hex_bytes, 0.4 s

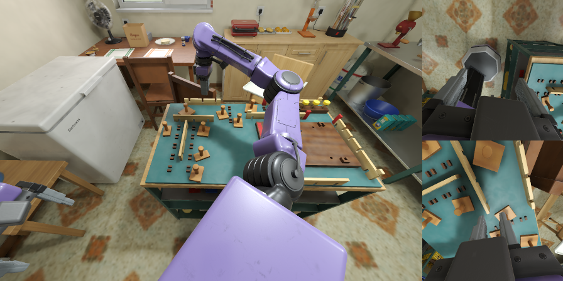R -28 379 608, 0 100 -1, 22 1 97, 26. L -321 313 33, 0 100 0, 16 0 99, 94. Base. Head -52 52. Camera 565, 0 78 62, 100 0 0

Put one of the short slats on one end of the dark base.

808B8DA297F57F766CB82800800800800800800000800800800800800
